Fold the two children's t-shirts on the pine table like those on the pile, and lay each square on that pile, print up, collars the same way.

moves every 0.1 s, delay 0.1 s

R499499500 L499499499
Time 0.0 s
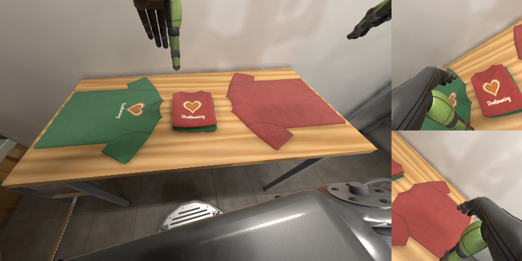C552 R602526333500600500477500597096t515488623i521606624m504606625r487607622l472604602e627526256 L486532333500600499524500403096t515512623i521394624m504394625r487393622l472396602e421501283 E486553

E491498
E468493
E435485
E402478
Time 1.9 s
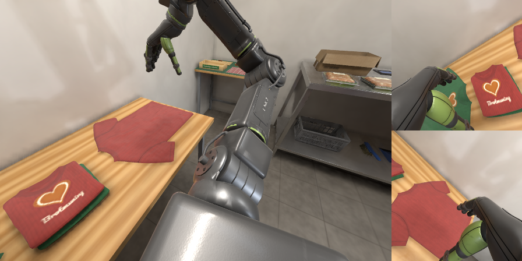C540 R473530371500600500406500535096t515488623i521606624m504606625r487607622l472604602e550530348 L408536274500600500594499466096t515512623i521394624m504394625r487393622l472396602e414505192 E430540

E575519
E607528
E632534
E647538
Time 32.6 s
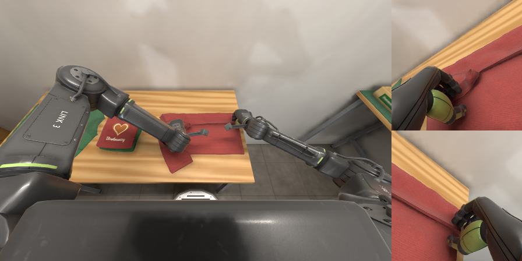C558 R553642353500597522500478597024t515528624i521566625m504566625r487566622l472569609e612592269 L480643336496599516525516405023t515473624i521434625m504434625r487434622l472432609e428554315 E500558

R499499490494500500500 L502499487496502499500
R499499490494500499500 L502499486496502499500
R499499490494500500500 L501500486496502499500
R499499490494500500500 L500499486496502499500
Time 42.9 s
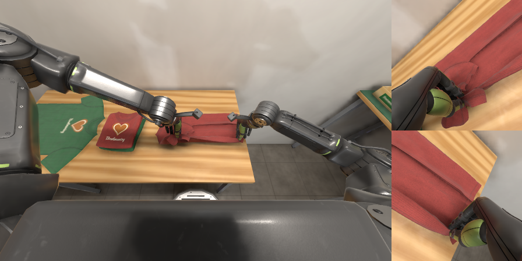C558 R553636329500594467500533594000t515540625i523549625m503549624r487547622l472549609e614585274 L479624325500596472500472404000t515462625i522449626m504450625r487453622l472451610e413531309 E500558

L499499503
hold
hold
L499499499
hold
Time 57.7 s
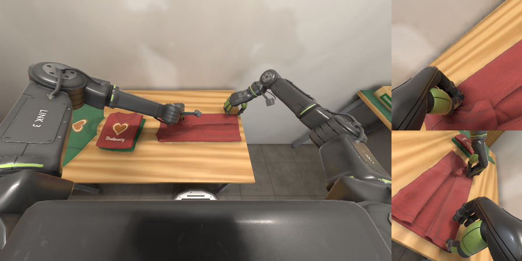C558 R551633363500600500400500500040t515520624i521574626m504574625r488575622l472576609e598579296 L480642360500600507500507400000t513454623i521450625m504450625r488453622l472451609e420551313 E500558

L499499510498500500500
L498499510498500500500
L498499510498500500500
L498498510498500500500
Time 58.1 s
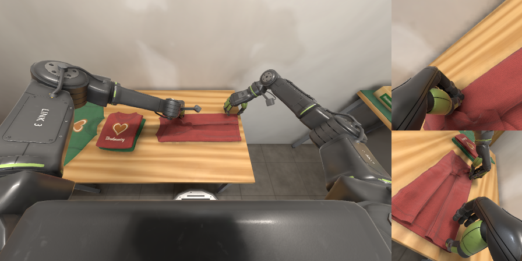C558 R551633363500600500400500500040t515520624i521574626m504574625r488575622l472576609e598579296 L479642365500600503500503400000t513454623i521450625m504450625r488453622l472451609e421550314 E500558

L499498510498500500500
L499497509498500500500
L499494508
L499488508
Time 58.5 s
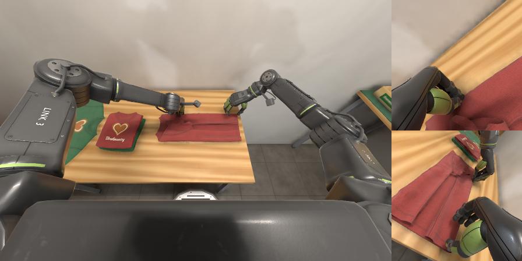C558 R551633363500600500400500500040t515520624i521574626m504574625r488575622l472576609e598579296 L479642369500600500500500400000t513454623i521450625m504450625r488453622l472451609e423549314 E500558

L499482506
L499478504
L499476502500501500500e499482499
L500476498500504500500
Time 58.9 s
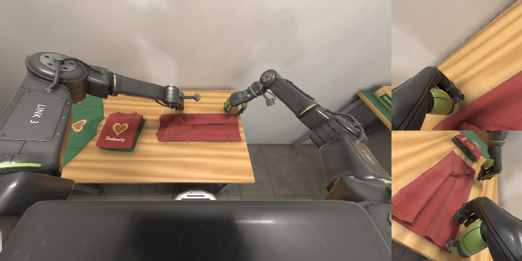C558 R551633363500600500400500500040t515520624i521574626m504574625r488575622l472576609e598579296 L479634372500600500500500400000t513454623i521450625m504450625r488453622l472451609e422543314 E500558

L501476495500506500500t504484493i499510495m500504498r500496500l500496500
R499499499 L501475492500506500500t503491496i500506497m500502499
L502473489500506500500t502498498i500503499m499500500
L502471486500506500500t501501499i500502499m500499500
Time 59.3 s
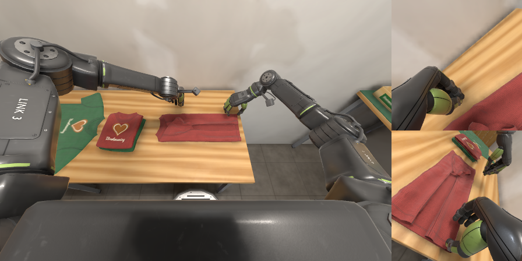C558 R551634363500600500400500500040t515520624i521574626m504574625r488575622l472576609e598580296 L480626370500600500493500400000t513454623i522449626m504449625r488450621l472448609e420538312 E500558

L503471484500506500500i500502499
L503476486500505500500
L503484489499504500500m500501500
L501491494t500499500
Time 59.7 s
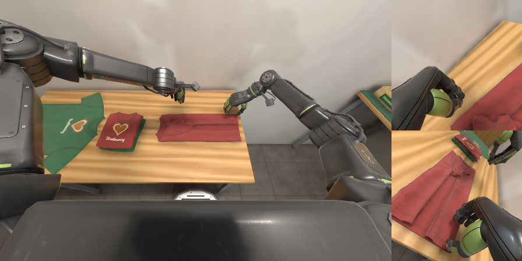C558 R551634363500600500400500500040t515520624i521574626m504574625r488575622l472576609e598580296 L481614364500600500484500401000t514456622i522449626m504448625r488449622l472447609e415529309 E500558

hold
L499499499
hold
L499499498
L500500497500500499500
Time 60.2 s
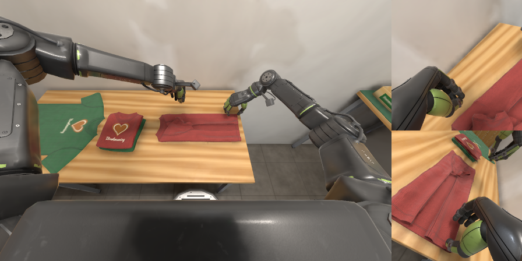C558 R551634363500600500400500500040t515520624i521574626m504574625r488575622l472576609e598580296 L482613363500600499483499402000t514457623i523449625m504449625r488449622l472447609e415529309 E500558

L504501495498499497500
L510503491495498493500e501503501
L516505486493498490500e503504502
L521506481490497487500e501507502
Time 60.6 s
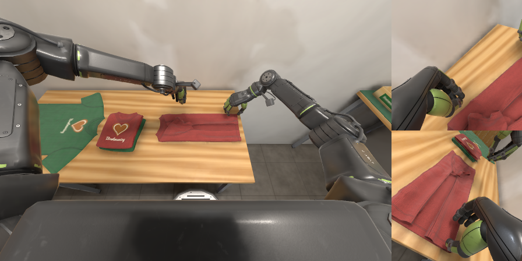C558 R551634363500600500400500500040t515520624i521574626m504574625r488575622l472576609e598580296 L485614361507600495484496401000t514457623i523449625m504449625r488449622l472447609e415530309 E500558

L526505477487495484500t501498500e499510502
L531503473484494480500e501512503
L535500470482492477500e501513503
L539495469479490474500e500517503
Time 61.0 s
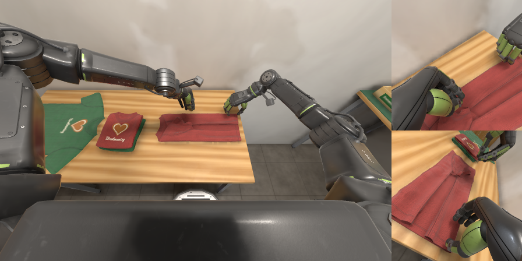C558 R551633363500600500400500500040t515520624i521574626m504574625r488575622l472576609e598579296 L498616350533591476489479403000t514456623i523448626m504449625r488449622l472447609e415534310 E500558

L541490469476489472500e500520503
L542483471474487470500e499519502
L542476475472485469500e500519502
L540469480469483468500e498522501
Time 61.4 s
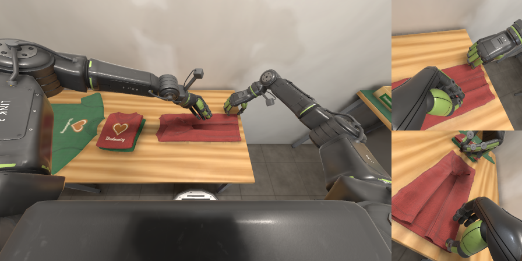C558 R551634363500600500400500500040t515520624i521574626m504574625r488575622l472576609e598579296 L516610338567563460491453412000t514456623i523448626m504449625r488449622l472447609e415539311 E500558

L535464487466480467500e498525501
L529461495463478466500e496526499
L521459505462476466500
L512462515460475467500
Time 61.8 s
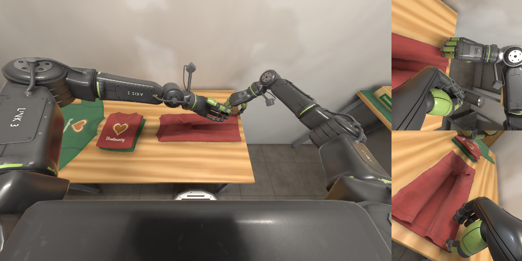C558 R551634363500600500400500500040t515520624i521574626m504574625r488575622l472576609e598580296 L532594334595502468482422440000t514456623i523448626m504449625r488449622l472447609e414548311 E500558

L503467524457473468500
L493477532456472469500e497530495
L485487536455471470500e497531494
L479498535452472472500
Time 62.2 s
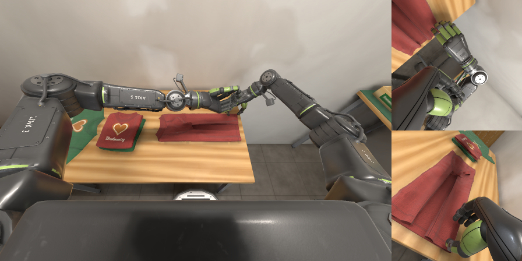C558 R551633363500600500400500500040t515520624i521574626m504574625r488575622l472576609e598579296 L535578346586454522457412482000t514456623i523448626m504449625r488449622l472447609e413558310 E500558

L478503530450475473500
L478509524450478474500
L478516518450479475500e499505498
L478521511451478476500e500503499
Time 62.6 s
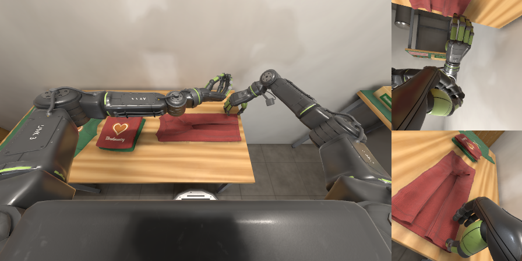C558 R551633363500600500400500500040t515520624i521574626m504574625r488575622l472576609e598579296 L524580362547466582425437517000t514456623i523448626m504449625r488449622l472447609e412565308 E500558

L480524504453478477500e500504499
L482528496454479479500e500506498
L485527490456479480500e499505498
L487526484458479483500e500504499
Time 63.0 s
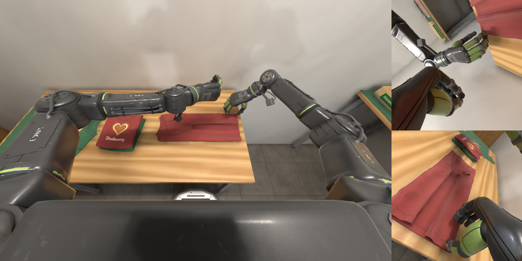C558 R551633363500600500400500500040t515520624i521574626m504574625r488575622l472576609e598579296 L514593365514523596403481518000t514456623i523448626m504449625r488449622l472447609e412567307 E500558

L489525479460480485500i499503499e500503499
L491522476463481487500e499503499
L493518474466483489500e499503499
L494515472468484491500e500503499
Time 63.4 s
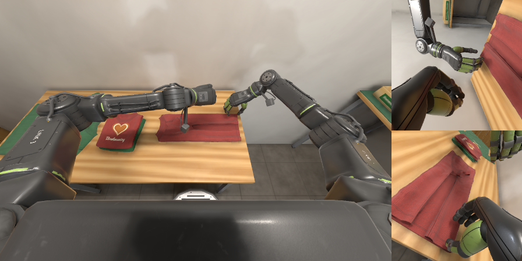C558 R551634363500600500400500500040t515520624i521574626m504574625r488575622l472576609e598580296 L509607355499577564401509487000t514456623i522448626m504449625r488449622l472447609e411569307 E500558

L495511472470485493500e500502499
L496509473474487494500e500502499
L497506475477489495500e500502499
L498504478480491497500e500501500
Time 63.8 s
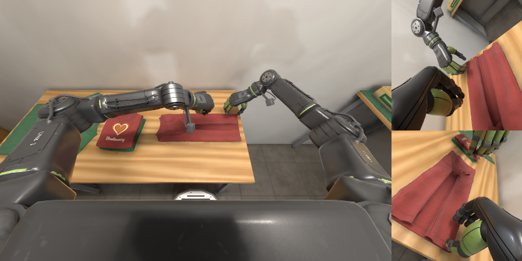C558 R551634363500600500400500500040t515520624i521574626m504574625r488575622l472576609e598579296 L507613342498596526408509462000t514456623i522448626m504449625r488449622l472447609e411571306 E500558

L498502481484492498500
L499501485488494499500
L499500488491496499500
L499500492494498499500
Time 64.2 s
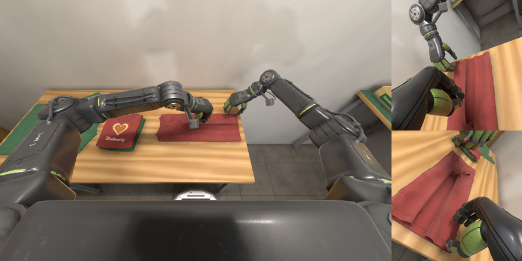C558 R551634363500600500400500500040t515520624i521574626m504574625r488575622l472576609e598579296 L507615334499600504413501451000t514456623i522448626m504449625r488449622l472447609e411571306 E500558

L499499496497499500500
Li500502500
hold
hold
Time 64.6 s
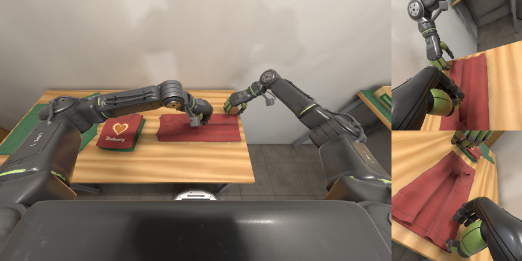C558 R551634363500600500400500500040t515520624i521574626m504574625r488575622l472576609e598579296 L507615332500600500413500450000t514456623i522448626m504449625r488449622l472447609e411571306 E500558

Rt500499500i500501500l500501500
Rt500498500i500502500m500502500r500502500l500503500 L503500499500501500500t500502500i500498500m500498500r500497501l500497501
R499500499i500502500 L507501498500503500500t500513501i501487502m500490501r500492500l499488502
L512502498500505499500t501522501i501480501m499480501r500482500l499481501
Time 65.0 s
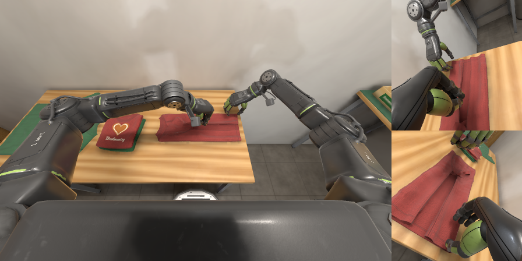C558 R551634363500600500400500500043t515518624i521575626m504576625r488576622l472578609e598580296 L508615332500600500412499452000t514460624i522447626m504446625r488446622l472443610e412571307 E500558

R499501499t500499500 L517504499500506499500t501523500i500477500m500478500r500478500l500482500
R499502498 L521506499501508500500i499484498m501486499r500484500l501489499
R499502498 L523507498501509500500t500507500m501493499r500491500l501492499
R499502499 L524508498500509500500i499497499l501495499
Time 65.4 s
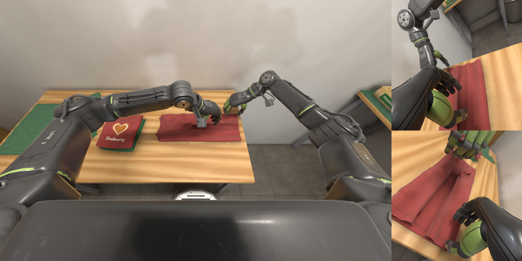C558 R551635363500600500400500500044t515518624i521576626m504576625r488577622l472579609e598580296 L517618332500600500407500462043t515482624i522424626m504425625r487424622l472424610e420573309 E500558

R498501499 L524510499500509500500i499500499r500499500
R498502498 L524511499500509500500
R498502498 L524512498501509499500
R498502499 L524513498501509499500e524504503
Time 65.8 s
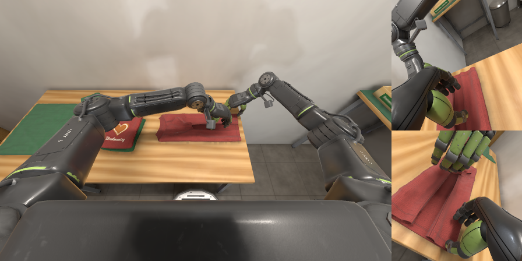C558 R550636363500600500400500500044t515518624i521576626m504576625r488577622l472579609e597580296 L526622332500600500404500473044t515483624i521424625m504424625r487423622l472421609e428574311 E500558

R498501499 L523513498500509500500
R498501498 L523513499500509500500
R499502498 L523514499500509499500
R499502499 L523516499501508499500
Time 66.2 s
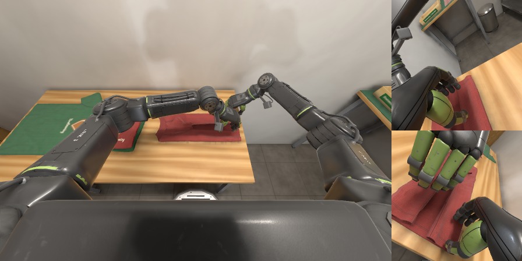C558 R550637362500600500400500500044t515518624i521576626m504576625r488577622l472579609e597581296 L538629332500600500401500488044t515483624i521424625m504424625r487423622l472421609e441577311 E500558

R498502499 L522517499501507500500
R498501499 L520517499500506500500
R499501498 L517516499500505500500
L513512499501503499500
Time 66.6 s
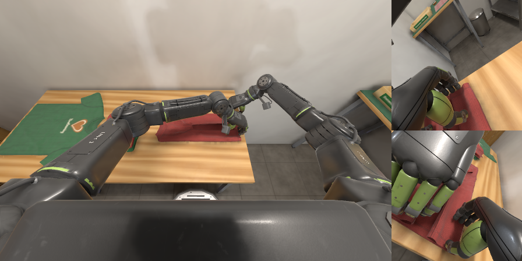C558 R550639362500600500400500500044t515518624i521576626m504576625r488577622l472579609e596582296 L547637332500600500400500498044t515483624i521424625m504424625r487423622l472421609e452581310 E500558

R498500499 L509509498501502499500
hold
L500500499500501500500
hold
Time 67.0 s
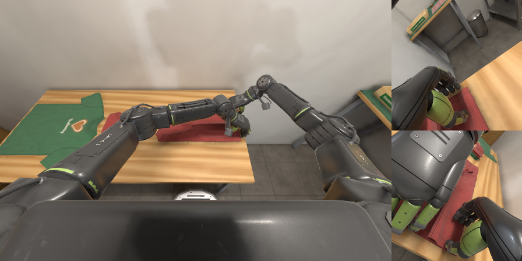C558 R549639362500600500400500500044t515518624i521576626m504576625r488577622l472579609e596582296 L550640332500600500400500500044t515483624i521424625m504424625r487423622l472421609e455582309 E500558

hold
R500499498 L499499499
R499502498 L497502498
R498505499 L495506498
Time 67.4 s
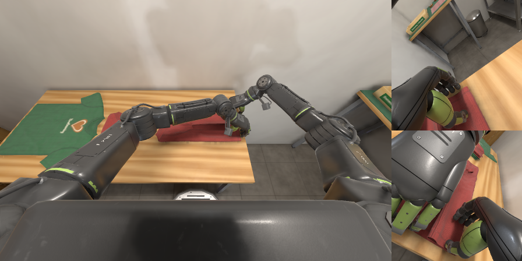C558 R549640362500600500400500500044t515518624i521576626m504576625r488577622l472579609e596582296 L549640332500600500400500500044t515483624i521424625m504424625r487423622l472421609e455582308 E500558

R498507499 L494508498
R498507499 L494507499
R498505499 L496505499
R499503499 L498503499
